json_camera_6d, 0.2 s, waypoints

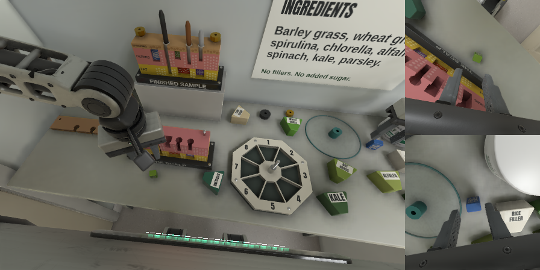R 524 5 497, -1 54 84, 96 25 -15, 41. L -132 51 416, 1 54 84, -95 27 -17, 34. Base. Head 5 57. Camera 480, 0 -54 -84
{"right": {"position": [0.524, 0.005, 0.497], "rotation": [0.288, -0.807, 0.515, 0.958, 0.246, -0.149], "gripper": 0.041}, "left": {"position": [-0.132, 0.051, 0.416], "rotation": [0.319, 0.796, -0.515, -0.948, 0.271, -0.167], "gripper": 0.034}, "base": [0.000, 0.000, 0.000], "head": [0.088, 0.997]}

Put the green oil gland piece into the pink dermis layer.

{"right": {"position": [0.524, 0.005, 0.498], "rotation": [0.287, -0.807, 0.515, 0.958, 0.246, -0.149], "gripper": 0.041}, "left": {"position": [-0.136, 0.080, 0.445], "rotation": [0.168, 0.828, -0.535, -0.986, 0.145, -0.085], "gripper": 0.034}, "base": [0.000, 0.000, 0.000], "head": [0.087, 0.996]}
